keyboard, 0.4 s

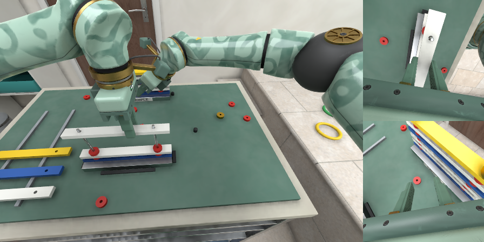R -134 316 453, -60 74 30, 43 -1 90, 41. L -117 274 238, 1 100 -5, 7 -5 -100, 24. Base. Head -4 46. Camera 425, 0 72 69, 100 0 0

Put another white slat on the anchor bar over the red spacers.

L> a1 f9 x10
